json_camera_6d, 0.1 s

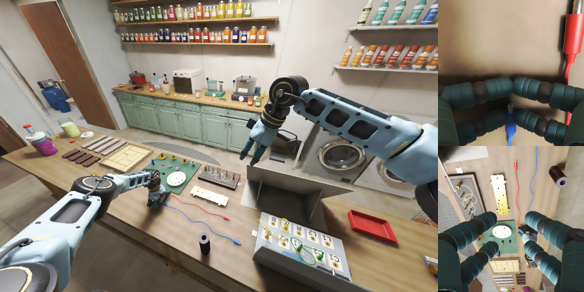R 101 30 479, -26 70 67, -46 52 -72, 27, tips 19 -22 131, 19 22 131, -19 22 131, -19 -22 131. L -325 319 816, 0 81 59, 46 -52 71, 0, tips 19 8 106, 19 -6 105, -19 -11 108, -19 11 108. Base. Camera 729, 0 -81 -59
{"right": {"position": [0.101, 0.030, 0.479], "rotation": [0.851, 0.491, -0.184, -0.456, 0.520, -0.722], "gripper": 0.027, "thumb": [0.019, -0.022, 0.131], "index": [0.019, 0.022, 0.131], "middle": [-0.019, 0.022, 0.131], "ring": [-0.019, -0.022, 0.131]}, "left": {"position": [-0.325, 0.319, 0.816], "rotation": [-0.886, -0.276, 0.374, 0.465, -0.523, 0.715], "gripper": 0.000, "thumb": [0.019, 0.008, 0.106], "index": [0.019, -0.006, 0.105], "middle": [-0.019, -0.011, 0.108], "ring": [-0.019, 0.011, 0.108]}, "base": [0.000, 0.000, 0.000]}

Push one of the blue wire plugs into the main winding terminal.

{"right": {"position": [0.101, 0.030, 0.479], "rotation": [0.851, 0.491, -0.184, -0.456, 0.520, -0.722], "gripper": 0.027, "thumb": [0.019, -0.022, 0.131], "index": [0.019, 0.022, 0.131], "middle": [-0.019, 0.022, 0.131], "ring": [-0.019, -0.022, 0.131]}, "left": {"position": [-0.325, 0.319, 0.816], "rotation": [-0.886, -0.276, 0.374, 0.464, -0.523, 0.714], "gripper": 0.004, "thumb": [0.019, 0.011, 0.109], "index": [0.019, -0.011, 0.108], "middle": [-0.019, -0.010, 0.109], "ring": [-0.019, 0.010, 0.109]}, "base": [0.000, 0.000, 0.000]}
